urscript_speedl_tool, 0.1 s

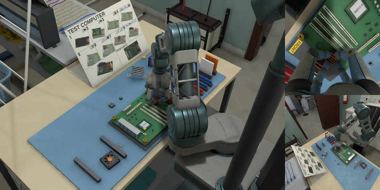R 72 1017 968, -3 100 -5, -75 1 66, 23, tips 0 -21 156, 21 0 157, 0 21 157, -21 0 157. Base. Camera 1070, 0 72 70, 100 -1 0

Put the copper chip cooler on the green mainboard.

speedl(in_tool([-0.002, 0.000, 0.027, 0.00, 0.00, 0.00]), a=5)
rq_move(242)
set_thumb([0.000, 0.000, 0.000])
set_index([0.000, 0.000, 0.000])
set_middle([0.000, 0.000, 0.000])
set_ring([0.000, 0.000, 0.000])
set_base([0.000, 0.000, 0.00])
